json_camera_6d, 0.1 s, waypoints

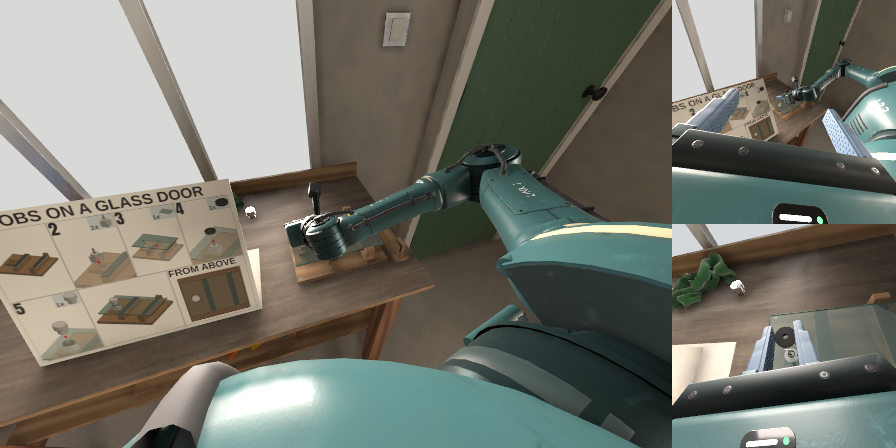R -87 -4 584, -35 -14 93, 91 -29 30, 25. L -337 59 31, 47 -47 75, 87 40 -29, 110. Base. Head -28 44. Camera 508, 0 -72 -69
{"right": {"position": [-0.087, -0.004, 0.584], "rotation": [-0.229, -0.945, -0.233, 0.907, -0.294, 0.300], "gripper": 0.025}, "left": {"position": [-0.337, 0.059, 0.031], "rotation": [0.168, -0.786, -0.595, 0.868, 0.404, -0.289], "gripper": 0.110}, "base": [0.000, 0.000, 0.000], "head": [-0.491, 0.760]}

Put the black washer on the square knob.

{"right": {"position": [-0.084, 0.017, 0.591], "rotation": [-0.228, -0.946, -0.231, 0.909, -0.292, 0.299], "gripper": 0.020}, "left": {"position": [-0.337, 0.059, 0.031], "rotation": [0.167, -0.786, -0.595, 0.868, 0.404, -0.289], "gripper": 0.110}, "base": [0.000, 0.000, 0.000], "head": [-0.488, 0.760]}
